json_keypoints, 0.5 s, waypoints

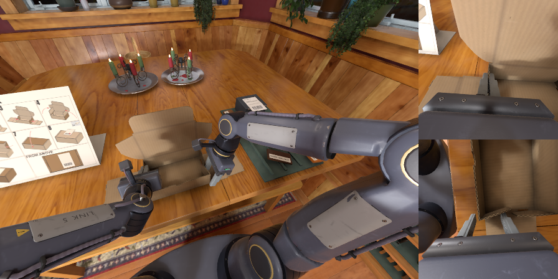R 325 -113 815, -1 31 -95, 100 2 0, 56. L 409 104 825, 88 1 -48, 2 -100 0, 2. Base. Head -17 46. Camera 47 -24 1298, 66 -20 -72, -29 -96 0
{"right": {"points": [326.6, -150.3, 928.9, 287.5, -114.1, 815.0, 363.1, -112.4, 814.7]}, "left": {"points": [303.6, 102.5, 882.9, 408.9, 92.9, 825.1, 408.6, 114.9, 825.0]}, "base": [0.0, 0.0, 0.000], "head": [-0.298, 0.804]}

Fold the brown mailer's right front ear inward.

{"right": {"points": [317.3, -133.2, 928.8, 297.0, -96.7, 814.7, 335.7, -95.9, 814.6]}, "left": {"points": [304.2, 103.8, 876.1, 408.2, 94.7, 816.1, 408.0, 114.7, 816.1]}, "base": [0.1, 0.1, 0.000], "head": [-0.295, 0.804]}
